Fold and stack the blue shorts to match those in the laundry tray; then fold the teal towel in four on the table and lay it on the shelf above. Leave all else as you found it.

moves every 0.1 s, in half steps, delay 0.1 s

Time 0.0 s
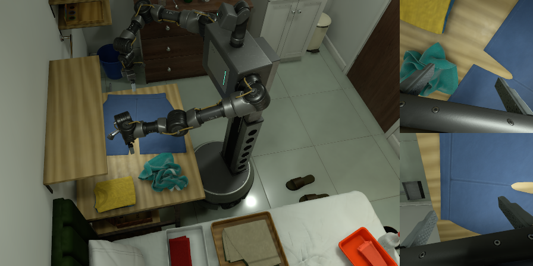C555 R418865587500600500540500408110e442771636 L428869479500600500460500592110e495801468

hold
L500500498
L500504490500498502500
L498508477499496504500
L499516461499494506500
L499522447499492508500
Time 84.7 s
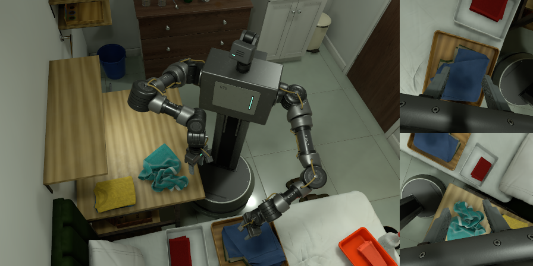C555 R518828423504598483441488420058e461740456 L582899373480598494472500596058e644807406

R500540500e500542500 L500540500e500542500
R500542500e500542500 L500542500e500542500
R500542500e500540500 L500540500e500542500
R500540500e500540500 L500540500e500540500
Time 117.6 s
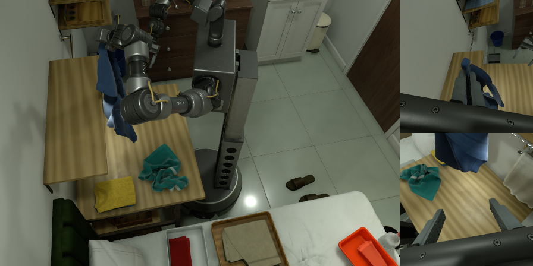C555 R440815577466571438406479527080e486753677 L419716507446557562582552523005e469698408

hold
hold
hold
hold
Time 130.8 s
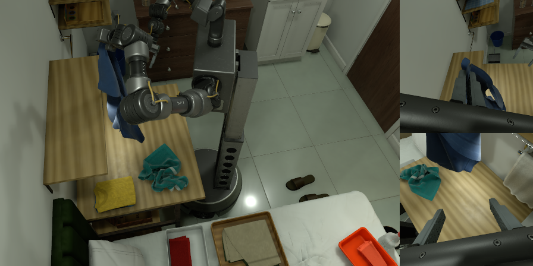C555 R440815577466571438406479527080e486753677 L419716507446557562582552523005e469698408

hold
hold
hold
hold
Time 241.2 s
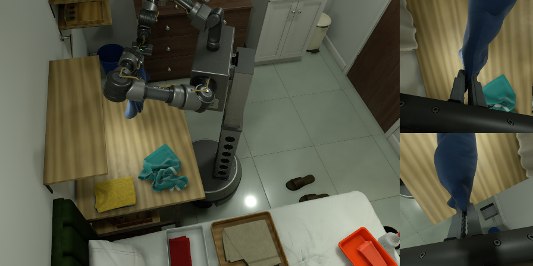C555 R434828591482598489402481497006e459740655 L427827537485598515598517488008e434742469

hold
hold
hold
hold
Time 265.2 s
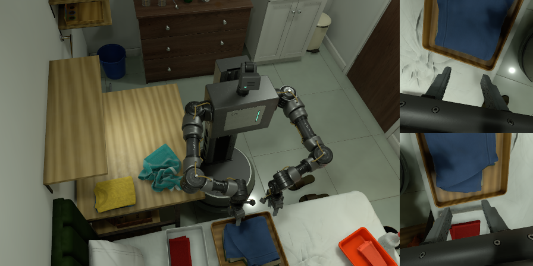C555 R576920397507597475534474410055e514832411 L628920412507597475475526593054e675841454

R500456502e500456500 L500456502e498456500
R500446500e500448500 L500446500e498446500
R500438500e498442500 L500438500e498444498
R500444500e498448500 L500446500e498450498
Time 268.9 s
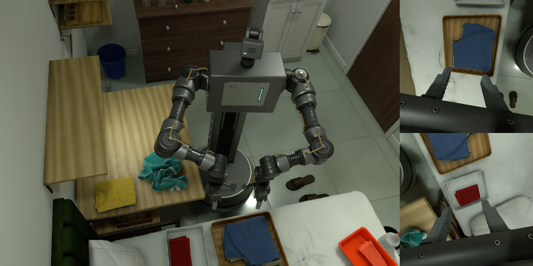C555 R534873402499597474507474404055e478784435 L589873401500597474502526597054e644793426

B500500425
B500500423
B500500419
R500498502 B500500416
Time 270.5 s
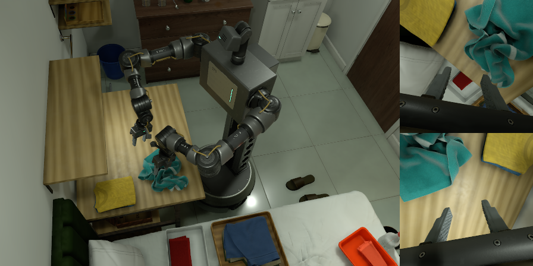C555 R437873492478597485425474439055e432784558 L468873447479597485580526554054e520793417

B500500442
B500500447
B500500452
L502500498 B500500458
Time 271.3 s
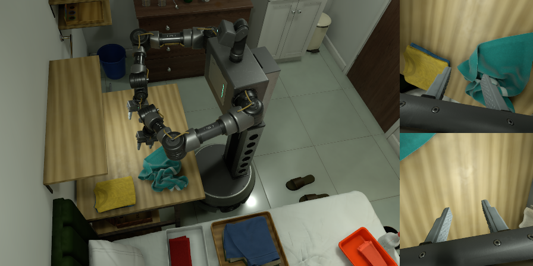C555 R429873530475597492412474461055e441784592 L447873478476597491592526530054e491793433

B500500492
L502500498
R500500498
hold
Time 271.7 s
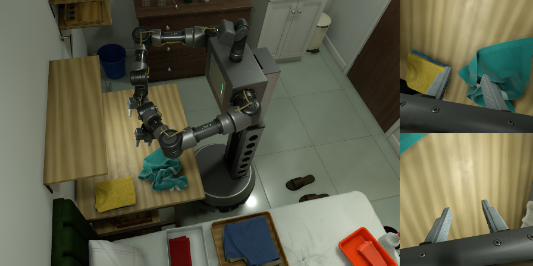C555 R429872532475597492411474463055e441784594 L446872481475597492592526528054e490793434

R500500500 L500500500
hold
hold
R502500500 L500500498
R509504496500506498500 L504502491502506502500
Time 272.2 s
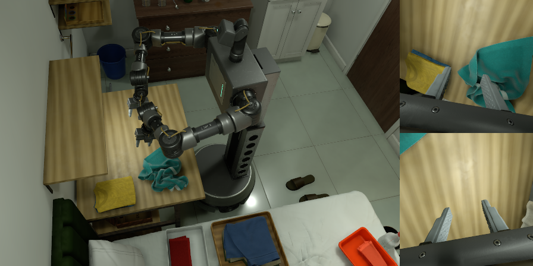C555 R429873532475597492411474463055e441784593 L446872480475597492592526528054e490793434

R518510491498514498500e502496480 L507504483503514507500e517492464
R527516485499520496500e502492468 L511508472506524509500e528484444
R533520484499524494500e503492460 L514508466506530511497e539486430
R538524480499528494500e505506460 L517512462508530512500e551504422
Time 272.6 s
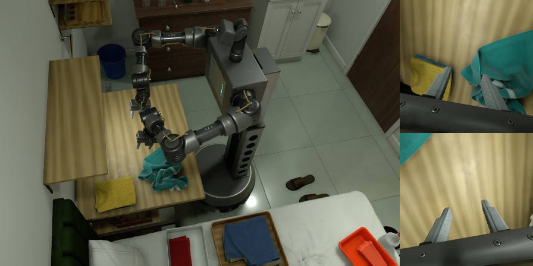C555 R433875530477597494407476473055e442783590 L448874476470596498594529518054e493792428

R538526480499528494500e507518463 L517512464508532514500e557512423
R540530481499528492500e506526467 L514516466508532512500
R540530479497528491500e509520461 L514516468508532512500
R540530479497528493500e508518465 L514516468508532512500
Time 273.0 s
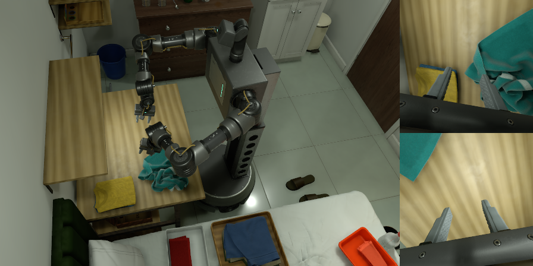C555 R441881526481598497402481492055e443786582 L451877469463592510593537499051e503793413

R538530479499528494500 L514516468508532514496
R541532477499528494500 L514518468508532514500
R541532477497528493500 L514518470508532514500
R541532477497528493500e512520468 L511518472508532514500
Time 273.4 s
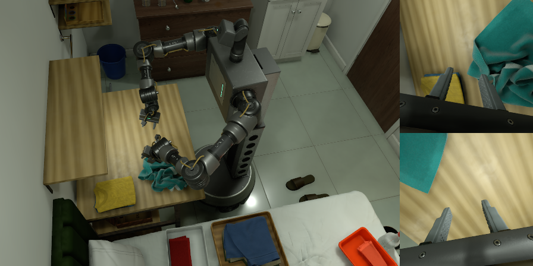C555 R450888521486599500402486515055e445793573 L454881462459587526586547478047e520799399

R541534477497528493500e516516458 L511520472506532513500
R541536475499526494500e517522460 L511522472506532513500
R541538473499526492500e518534467 L511524472508532514496
R543540473497528491500e519540471 L511526474508532514500
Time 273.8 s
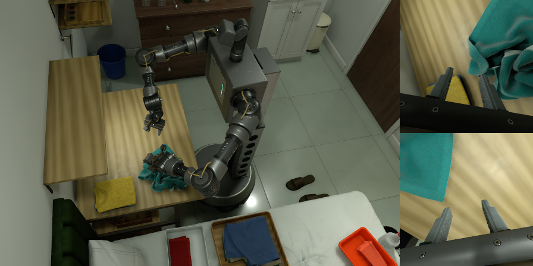C555 R458895516490599501406490532055e448796567 L456884457459583538576554464047e527801394

R541540473497528493500 L509526475508530514496
R541542473497528493500 L511528475506530511500
R542542471499528494500 L511530475506532511500
R544544469499528494500 L510532477508532512500
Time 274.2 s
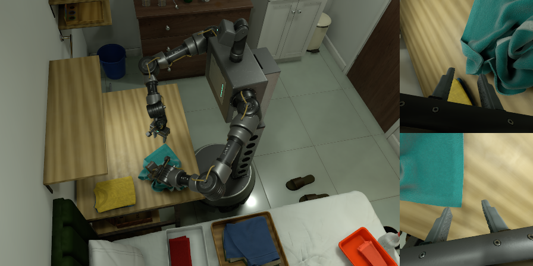C555 R467904509496600501415496553055e453807559 L458891451463576553559563450042e533805392

R544544469497526493500 L508532477508530512500
R535536476497522495500 L508526481504524511500
R523524484498514498500 L504518489503518509500
R512512492500508498500 L503508496
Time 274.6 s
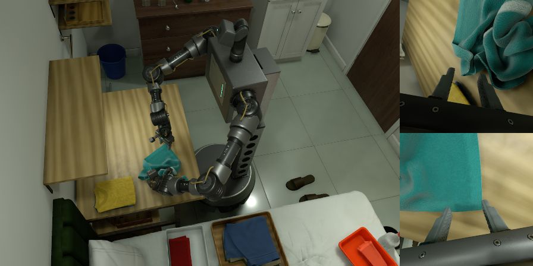C555 R474911504499600500424499564055e457813556 L459896447467571562546569444042e533808393

hold
hold
R500500502
hold
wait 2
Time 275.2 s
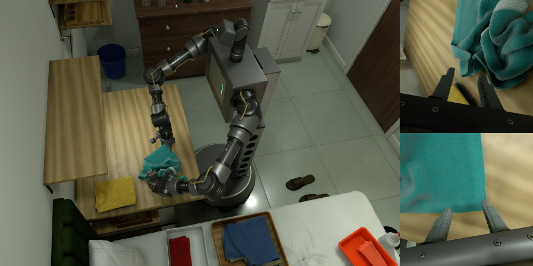C555 R475912504500600500425500566055e459815554 L460897447468571563544570444042e533809393

R500498502
hold
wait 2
R500502500 L497504504500500500496
R500504500500504500500 L492508509500500500492
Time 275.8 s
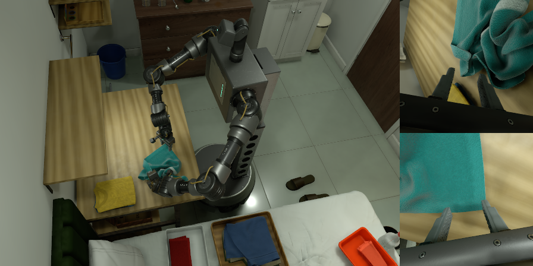C555 R475912504500600500425500566055e459815555 L460897447468571563544570444042e533808393

R500506498500508500500 L489512514
R498506498500508500500 L487514518500500500491
R498508498500508500500 L486516520500500500496
R498508498498510500500 L487516518500500500495
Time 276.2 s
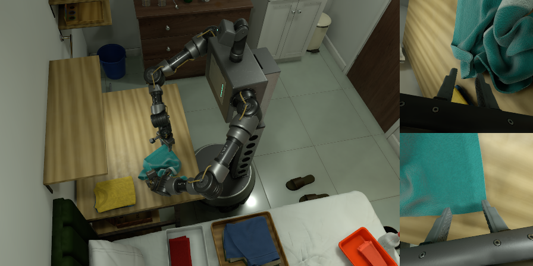C555 R475913504500600501428500569055e459815554 L457899450468571563544570444030e530810395

R500508498498508500500 L489516518
R500508500500506500500 L489518516
R500508500 L491518517
R500508500 L492520519
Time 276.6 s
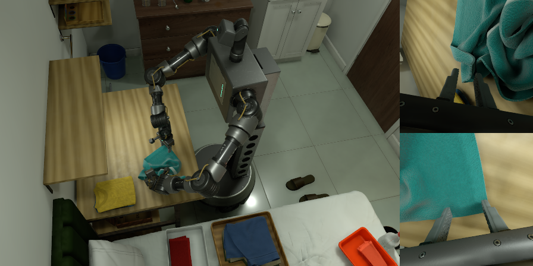C555 R474915503500600500432500573055e460817555 L455903453468571563544570444028e527813398

R500508500 L493520517
R500508500 L491520519
R500506502 L491518517
R500506502 L493518517
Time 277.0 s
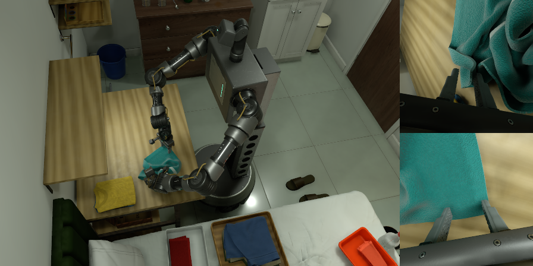C555 R474917503500600500432500573055e460818554 L453907457468571563544570444028e525817402

L495514515
R500504500 L496510509
L497504506
hold
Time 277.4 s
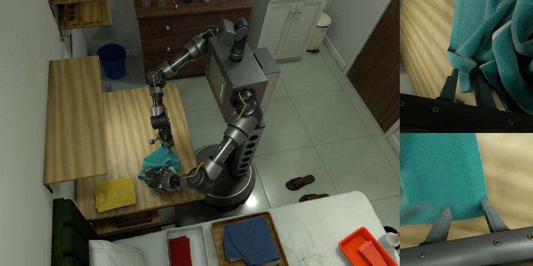C555 R474918503500600500432500573055e461819554 L452910459468571563544570444028e523819404

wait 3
L500502502500500500491
L499506506
hold
L500502502500500500491
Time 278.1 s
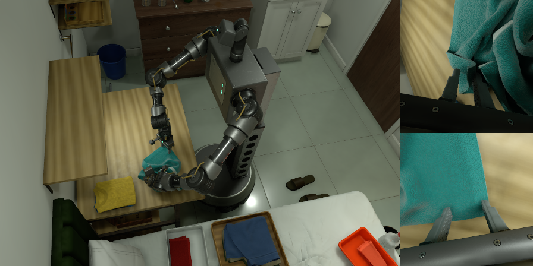C555 R474918503500600500432500573055e461819554 L452910460468571563544570444019e523820405

hold
L500500500500500500496
hold
L500500500500500500497
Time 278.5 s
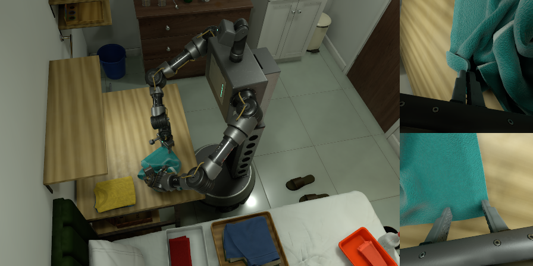C555 R474918503500600500432500573055e461819554 L452911460468571563544570444004e522820405

hold
hold
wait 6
R500502500
R500506500
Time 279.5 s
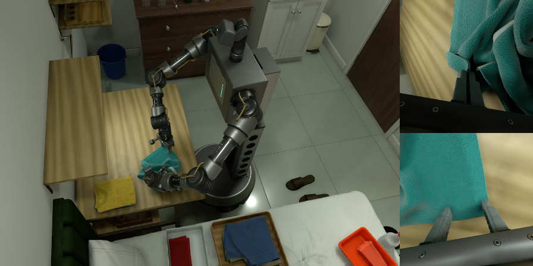C555 R474918503500600500432500573055e461819554 L452911460468571563544570444003e523820405

R502506500
R502506500
R500506500
R500506500
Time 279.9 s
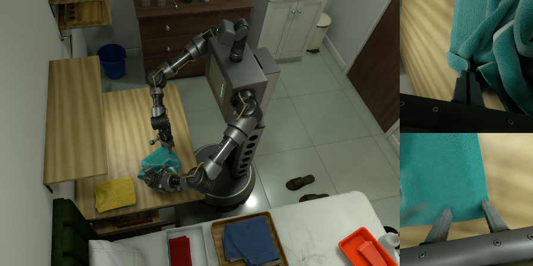C555 R474919503500600500432500573055e461820554 L452911460468571563544570444003e523820405

R500506500
hold
hold
R500504500500500500490
R500504500500500500490
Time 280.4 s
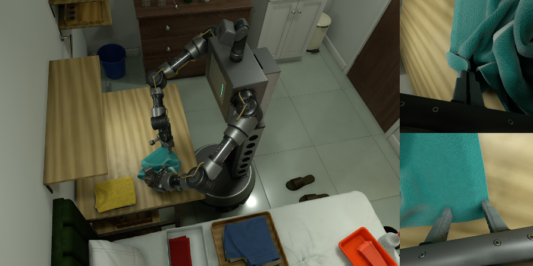C555 R474919503500600500432500573052e461820554 L452911460468571563544570444003e522820405

hold
hold
R500506502500502500490
R500506502500502500490
R500504502500500500490
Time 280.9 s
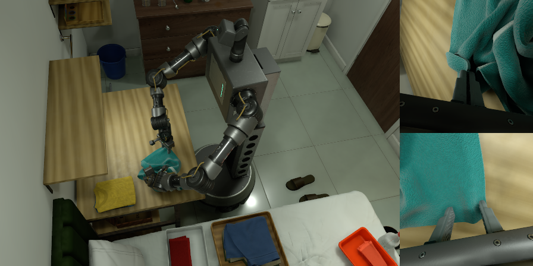C555 R475919503500600500432500574035e461820554 L452911460468571563544570444003e523820405

R500504502500500500504
R500504502500500500495
R500506500
hold
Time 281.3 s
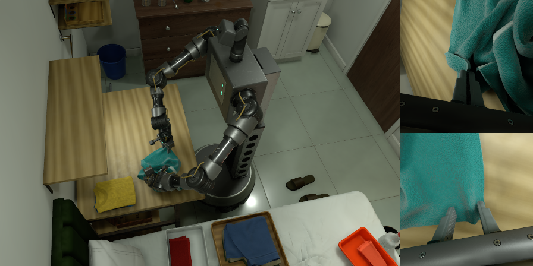C555 R475919503500600500432500573034e461820554 L452911460468571563544570444003e523820405

R500504502
R500504502500500500490
R500504502500500500490
R500506500500500500503
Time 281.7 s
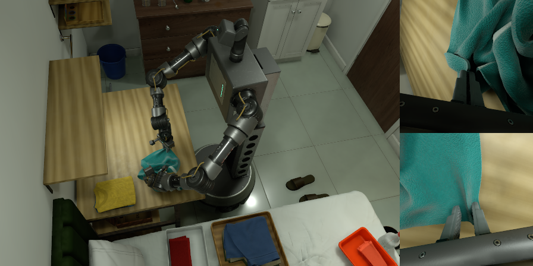C555 R475919503500600500432500573021e461820554 L452911460468571563544570444003e522820405

hold
R500504502500500500493
R500504502500500500490
R500504502500500500490
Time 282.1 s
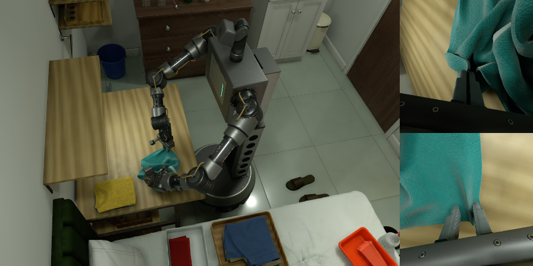C555 R475919503500600500432500573015e461820554 L452911460468571563544570444003e523820405

hold
R500506500500502500493
R500506500500502500493
R500504500500500500493
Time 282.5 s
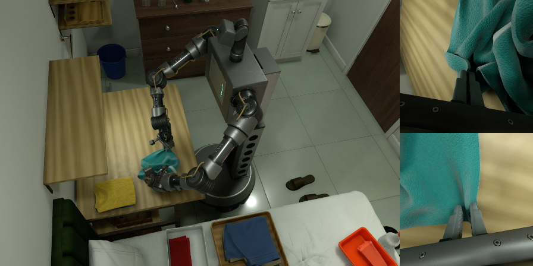C555 R474919503500600500432500574014e461820554 L452911460468571563544570444003e522820405

hold
hold
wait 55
R500506500500500500497
hold
